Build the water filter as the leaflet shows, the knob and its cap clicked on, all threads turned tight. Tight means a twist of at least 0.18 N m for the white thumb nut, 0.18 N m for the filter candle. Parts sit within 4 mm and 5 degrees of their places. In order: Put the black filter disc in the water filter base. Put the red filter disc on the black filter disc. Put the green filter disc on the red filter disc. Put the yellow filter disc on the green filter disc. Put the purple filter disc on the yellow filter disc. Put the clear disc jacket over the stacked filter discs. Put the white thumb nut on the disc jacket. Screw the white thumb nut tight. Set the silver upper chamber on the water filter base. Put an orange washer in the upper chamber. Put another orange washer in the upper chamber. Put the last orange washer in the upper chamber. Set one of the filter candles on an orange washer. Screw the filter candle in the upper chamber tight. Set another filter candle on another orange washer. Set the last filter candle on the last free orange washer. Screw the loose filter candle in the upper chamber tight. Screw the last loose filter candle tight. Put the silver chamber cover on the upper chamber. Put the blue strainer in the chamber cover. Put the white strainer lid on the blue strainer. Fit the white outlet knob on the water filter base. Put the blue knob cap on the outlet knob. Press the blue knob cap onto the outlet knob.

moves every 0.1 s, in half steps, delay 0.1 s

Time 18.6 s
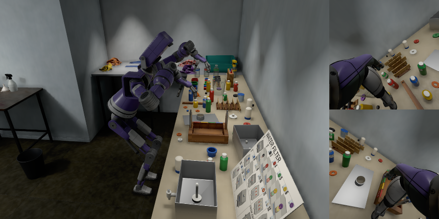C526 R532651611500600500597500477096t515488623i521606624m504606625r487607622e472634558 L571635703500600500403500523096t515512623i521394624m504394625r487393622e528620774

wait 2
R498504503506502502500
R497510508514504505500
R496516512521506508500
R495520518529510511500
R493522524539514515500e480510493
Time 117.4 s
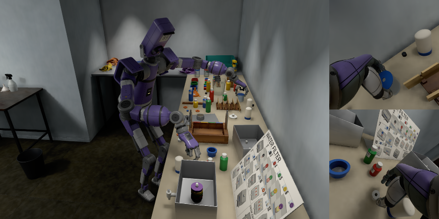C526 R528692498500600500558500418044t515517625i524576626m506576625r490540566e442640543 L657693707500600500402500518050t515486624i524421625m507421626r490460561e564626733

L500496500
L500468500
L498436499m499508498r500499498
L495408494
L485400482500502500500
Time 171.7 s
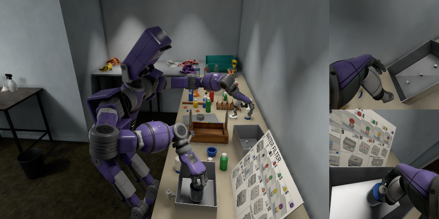C526 R524671427501600501551500414020t514530624i524565625m506565625r490543556e448606412 L609659552500600500400500505064t515493624i524414625m506414625r490460566e541628614

R501496498499548502500
R503498500499548502500e551488514
R501498498499548502500
R501496498499548502500
R501496498500548500500
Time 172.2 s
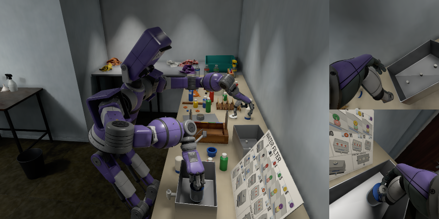C526 R525671427501600500510500401020t514530624i524565625m506565625r490543556e460605415 L609659553500600500400500505064t515493624i524414625m506414625r490460566e541629614

R501496498500548500500
R501498498500548503500e536496515
R501498498500548503500
R501498498499548502500e533482518
R500498500500548500500e532476520
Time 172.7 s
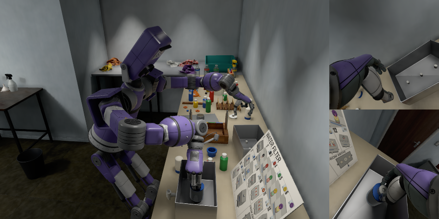C526 R525671427501600500468500405020t512530624i524565625m506565625r490543556e469604419 L609659553500600500400500505064t515493624i524414625m506414625r490460566e541628614

R498496499500548500500e531482519
R498498499502548501500e531486519
R498496499500546503500t511536483
R500496500500530500500
R499496502500512500500t514536483m499481492
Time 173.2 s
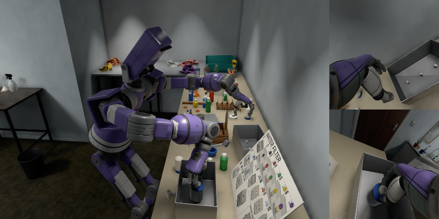C526 R525671427500600500432500427020t509530623i524565624m506566625r490543556e476601423 L609659553500600500400500505064t515493624i524414625m506414625r490460566e541629614

hold
hold
Rt512530488i497486496m499484494
Rt505512497i499494499m500494498
Rt500499500i500501500m500501500
R498498499t500499500
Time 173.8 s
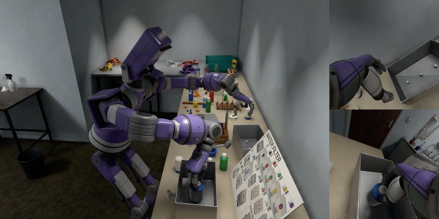C526 R525671427500600499431500428023t510529624i524566625m507567626r490543556e476601424 L609659552500600500400500505064t515493624i524414625m506414625r490460566e541629614

Rt500499500i500502500m500501500
Rt501499500i500502500m500502500
Rt501495500i500505500m500505500r500500501
Rt504494500i500505500m500504500r500498505
Rt505495500i500503500m500501499r500499505
Rt504499500i500500501r500499505
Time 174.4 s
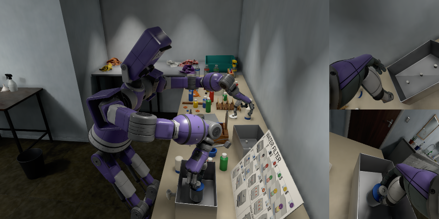C526 R525671427500600500430500428034t511522624i524571625m506572626r490541559e476601423 L609659553500600500400500505064t515493624i524414625m506414625r490460566e541629614

Ri500499500r500499505
hold
Rr500499503
hold
hold
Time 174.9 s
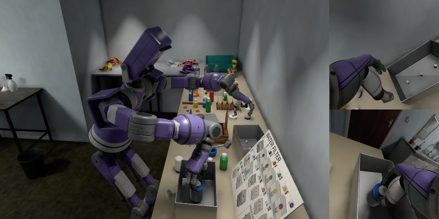C526 R525671427500600500430500428033t514522624i524571625m506571625r490540565e476601423 L609659553500600500400500505064t515493624i524414625m506414625r490460566e541629614

R500466500t501500500e498464506 L517504490t500494500i500506500m500505500
R502432504500498500500t501509498i499496499m500496499r500500499e498442513 L538508478t500488500i500512500m500511500
R518422520500484500500t501501500i500499500m500499500r500500501e504434522 L553512469500502500500t500487500i500513500m500512500
R534440538502468501500t501507499i499497500m500497500r501500500e518450530 L563520466t500489500i500512500m500512500
R555460558500452500500t502518495i499491498m499491497r500501498e529464535 L571512462500502497500t500491500i500505500m500505500
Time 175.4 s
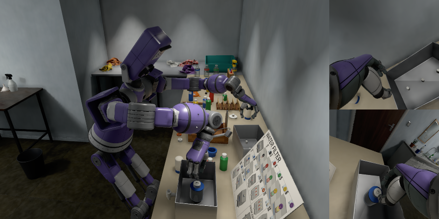C526 R529656431500600500439500420028t515526623i524569625m506569625r490540566e477589428 L620661547499600500400499506039t515480624i524427625m506426625r490460566e545629603

R564492569500440500500t500501500i500500501m500499500r500501500e541484539 L570520459t500498500i500504500m500505500
R571502576500434500500t500510498i500495499m500494499r500500499 L562522463t500498500m500503500
R571502576500436500500t499488503i501505501m500505502r500499502 L547528474m500502500
R570504578500434500500 L526532487t500493499i499504500m500503499r500500498
R571504579501432498500i500504501r500500501e535500537 L510532497t500499500i499500500m500501500r500501500
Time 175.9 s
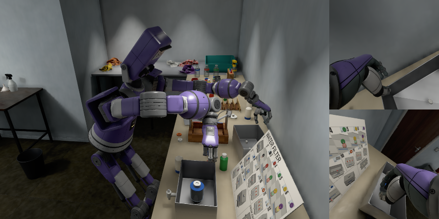C526 R547656451499600500494499400022t515530623i524567625m506566624r490540566e488587438 L633668539499600500400499507029t515476624i524432625m506431625r490459566e550629586

R570504578501434498500m500502501e530506531 L502522501t500494499i499503500m500504499r500500499
R570504578501434498500 Lt500502500i500499500m500499500r500500501
R573506578501434498500 L500500500500502500500
R574504576501434498500 Lm500498501
R573504578501432498500e528510534
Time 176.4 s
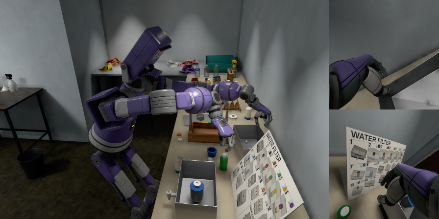C526 R566657472499600500553500415028t515525624i523568625m506569625r490540566e496590447 L634671539500600500400500508028t515475624i523432625m506432625r490460566e549630586

R573502578501432498500 L500500500
R569502575501436498500
R571504576501434498500
R572504575501434498500e525526537
R572508572501436498500e526534540
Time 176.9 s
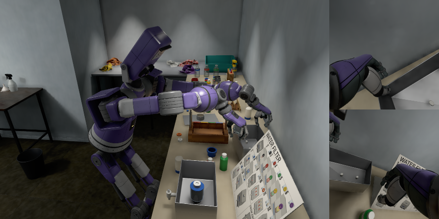C526 R585658494499600499593501463028t515525624i523568625m506569625r490540566e503595457 L634671539500600500400500508028t515475624i523432625m506431626r490460566e549630586

R558526560501448498500e524540539
R544550545501460498500
R526558523502478497500
R508560506
R501534496
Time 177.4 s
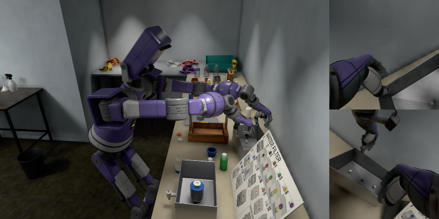C526 R594669504500600500600500493028t515525624i523568625m506569625r490540566e508606465 L634671539500600500400500508028t515475624i523432625m506431626r490460566e549630586

R500512497
hold
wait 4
R500500497
hold
hold
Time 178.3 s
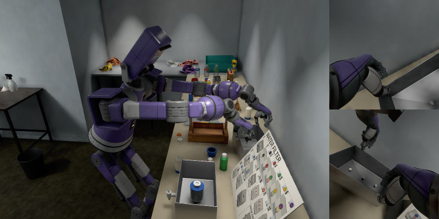C526 R594671504500600500600500492028t515525624i523568625m506569625r490540566e508607464 L634671539500600500400500508028t515475624i523432625m506431626r490460566e549630586

hold
R500516503 L499516502500498500500
R499534504499498502500 L499534502
R498542503 L500542500
R500540500 L500540500
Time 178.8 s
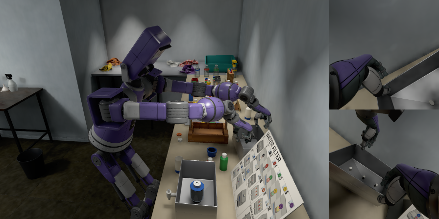C526 R594676504499600500600500493028t515525624i523568625m506569625r490540566e508611465 L633676539500600500400500507028t515475624i523432625m506431626r490460566e549633586

R500536500e502532501 L498536499
R500532500 L500532500
R500520500 L500518500
L500506500
hold
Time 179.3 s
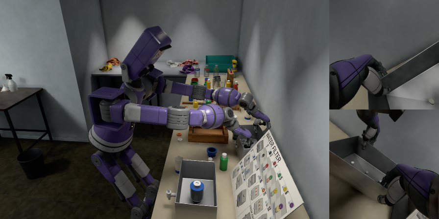C526 R594683504500600500600500493028t515525624i523568625m506569625r490540566e509616465 L633683539500600500400500507028t515475624i523432625m506431626r490460566e548635585

hold
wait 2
Rt500504501i500495500m500495500 Lt500496500i500504500m500506499
hold
Rm500495500 Li500504500m500505500
Rt500505500i500495500m500495500 Lt500497500i500504500m500504500
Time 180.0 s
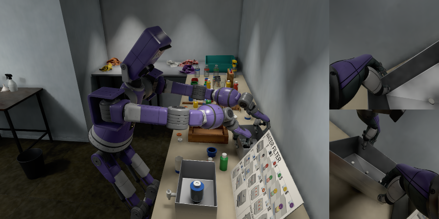C526 R594683504500600500600500493020t515529625i523564625m506564625r490540566e509616465 L634683539500600500400500507020t515472624i523436625m506437625r490460566e548635585

Rt500506500i500495500m500495500 Li500504500m500504500
Rt500506500i500495500m500495500 Lt500497500i500504500m500505500
Rt500506500i500495500m500494500 Lt500497500i500505500m500504500
Rt500506500i500495500m500495500 Lt500497500i500505500m500504500
Rt499506500i500495500m500494500 Lt500497500i500505500m500505500
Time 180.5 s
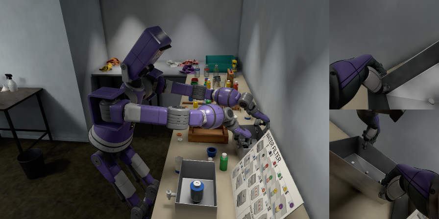C526 R594683504500600500600500493005t516537625i524556626m506556626r490540566e509616465 L634683539500600500400500507010t515468624i523442625m506443625r490460566e548635585

Ri500495500m500494500 Lt500497500i500505500
Rt500504498i500499499m500499499 Lt500497500i500505500m500505500
Rt501514494i499495497m500495496r500500498 Lt500497501i500505500m500500499
Rt503525489i498491495m499491493r500500497 Lt499497501i500500499m500499500
Rt504529487i497488495m499488493 Lt499496500i500499499
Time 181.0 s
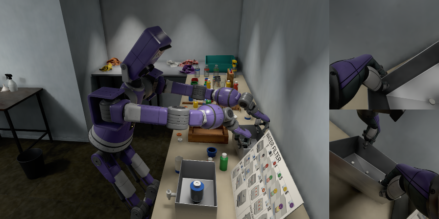C526 R594683504500600500600500493000t515540624i524553624m506553625r490540564e509616465 L634683539500600500400500507002t515464625i524447626m506446625r490460566e548635585

R500492500t504527487r500500497 L498494499t500494499
R500482500r500500497 L500484500t501494498i499504499m500502499
R500464500 L502466501t502485494i498511497m499508496r500500498
R500442500t503525488r500500497 L500444500t503477490i496517494m499513493r500500497
R500414500 L498416499t503474488i496517493m499513493
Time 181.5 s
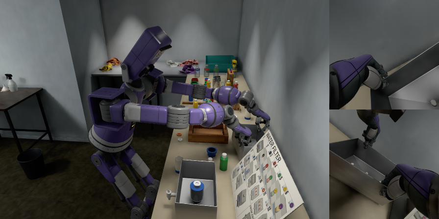C526 R594676504500600500600500493000t515541624i523553625m506553625r490540560e508612464 L634677539500600500400500507000t515460624i524447626m506447625r490460564e549633586

R500390500e495440497 L498388499r500500497
R500372500r500501498e493430500 L498370499r500500497
R499368502e494438505 L497368498
R500364500e492438511 L497366498m499510494r500500497e509428484
R500364500r500501498e491438520 L497366498e504422476
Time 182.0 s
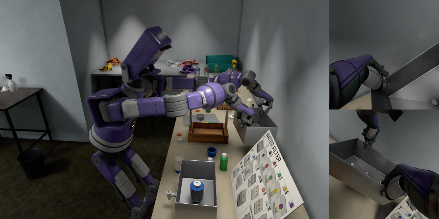C526 R594645504500600500600500493000t515541624i523553625m506553625r490541557e506596464 L634644539500600500400500507000t516460624i527449625m506448624r490460560e551618584

R500362503e492440529 L498362496e500416466
R500362503e491442540 L498364496i492516493r500499497
R488376489 L486376485
R466390469500502500500 L465392463501502498500
R442430443 L443432435
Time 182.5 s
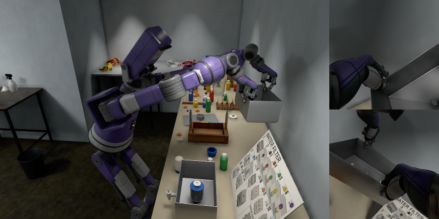C526 R591612501499600499600501493000t514540624i523553625m506553625r490542556e502582468 L631611536500600500400500507000t516461624i528449626m506448624r490459557e550597574

R421474421501502498500 L423476412500504500500t502473487i491517491m500509495r500498499
R409508407500504500500e426494372 L410512398
R407518406502504501500e418498384 L408522397500504500500
R408520409e414508396 L409522403500504500500
R407522410502502501500e413518408 L412522407500504503500t505474488i496517492
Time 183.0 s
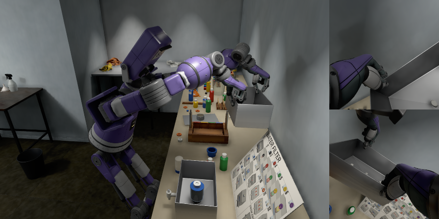C526 R568611478500600500599500490000t514540624i523553625m506553625r490542556e483580438 L609612511501600500400501509000t514460624i523448626m507447624r490457556e551602569

R406520407e408524416 L411520404500504503500
R408520409499504502500e405530426 L411520404
R408520409e401532436 L411520404500504500500e487504442
R408522409500502503500e394534446 L410520405e482488446
R409520410502502501500e393538454 L410518405499504502500e479466446
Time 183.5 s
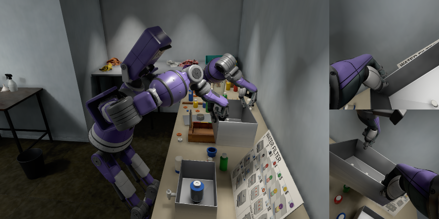C526 R544617453500600500599500488000t514540624i523553625m506553625r490542556e456588418 L585618485501600500401501512000t515460624i523448626m507447624r490457556e548604555

R406522407500504500500e389544464 L409520403e470452445
R408520409e391544475 L411518404e464458436
R406522407500502503500 L409520403500504500500e458474424
R409520410502502501500 L411518404e450476421
R409520410500504500500 L413518405499504502500
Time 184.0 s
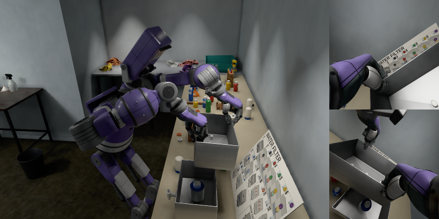C526 R519623428500600500599500485000t514540624i523553625m506553625r490542556e427600412 L561624459501600501401500515000t515460624i523448626m507447624r490457556e538595536

R415530416 L418528411
R426552428 L429552424500504500500
R449562450e457528509 L452562447e461496461
R477566477e466530510 L480564476e486496488
R497550498500502500500 L500544497e504506501
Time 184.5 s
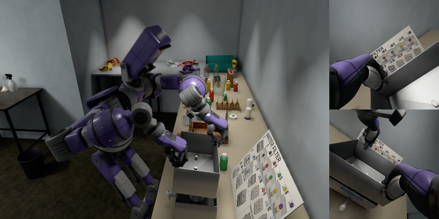C526 R503636412500600500599500484000t514540624i523553625m506553625r490542556e408611415 L546637442501600501401501517000t515460624i523448626m507447624r490457556e526595522

L502522504
R500502503500500500500
hold
R500500500
R500500500501500496500 L500490500501500496500
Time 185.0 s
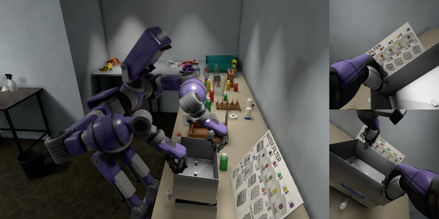C526 R503640412500600500599500483000t514540624i523553625m506553625r490542556e408612415 L546640442500600500401500517000t515460624i523448626m507447624r490457556e527597522

R500502500504500488500 L498480499504500488500
R498504499505502486500 L497478498505500486500
Lt506474488i495518491
R499498502
hold
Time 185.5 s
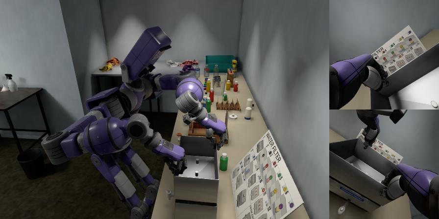C526 R503641412507600502598494482000t514540624i523553625m506553625r490542556e404613416 L546637442508600503402507517000t516460624i526448626m508447624r490457556e525595520

hold
R500500500 L497500500
R500504500 L497504500
R502508501 L499506502
R500508503500498500500 L499508502
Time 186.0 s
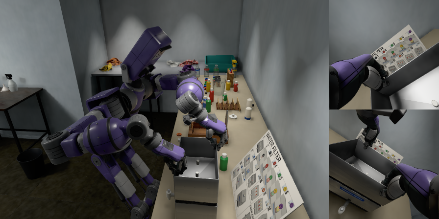C526 R503642412507600502598494482000t514540624i523553625m506553625r490542556e404614416 L546638442508600503402507517000t516460624i526448625m508448624r490457556e525595521

R499508502 L497508500
R499506502t505525488i498488494r500501500 L497506500
R500506500 L498506499
R502506501 L500506500
R502506501 L497506500
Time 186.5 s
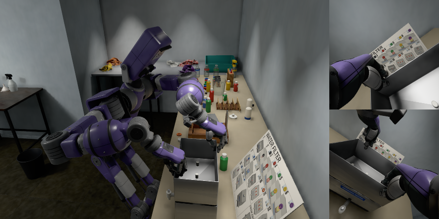C526 R503644412507600502598494483000t515540624i524552624m506552625r490543556e403614417 L546640442508600503402507517000t516460624i526449625m508447624r490457556e526597521

R499506502 L497506500
R499506502 L497506500i492519491m498509496
hold
L498500499
hold
hold
